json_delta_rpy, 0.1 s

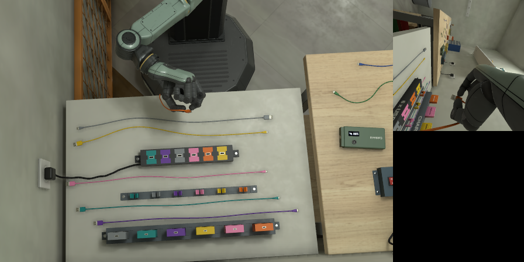R 489 -64 1029, 91 18 -37, -5 95 32, 1, tips 23 42 129, 24 70 131, 8 54 76, -14 51 67. Base. Camera 797 -62 2269, -20 2 -98, 6 100 0

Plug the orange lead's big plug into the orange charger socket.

{"arm": {"position": {"x": 20.5, "y": 12.0, "z": -16.9}, "rotation": {"roll": -3.7, "pitch": -1.1, "yaw": -0.2}, "grip": 0.00}}
